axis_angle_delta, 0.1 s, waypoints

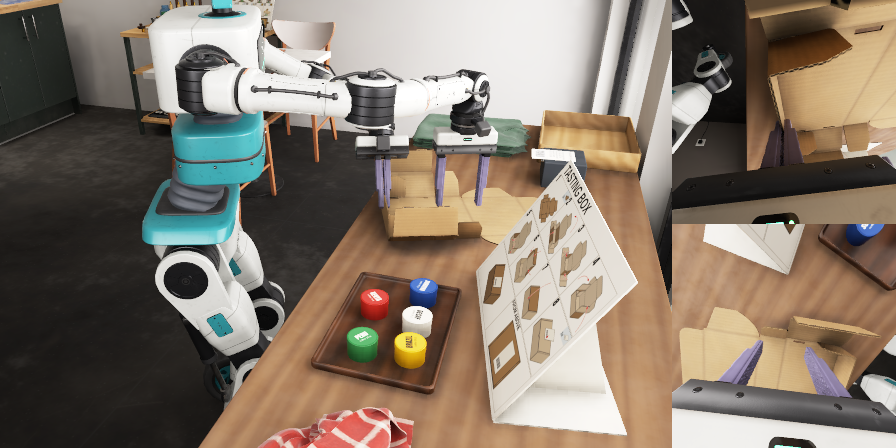R 573 -139 103, -1 0 -100, -100 2 1, 77. L 421 -25 47, -2 -61 -79, 100 -4 0, 3. Base. Camera 224 -1336 685, 5 88 -47, 100 -7 -1

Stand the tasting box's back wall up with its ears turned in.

right position: 1.9 -1.1 -2.0; rotation: 0.00 -0.05 -1.00 13.0; gripper: 8.0
left position: 0.0 0.0 -0.8; rotation: 0.72 0.69 0.01 0.9; gripper: 0.0
base: 0.0 0.0 0.0
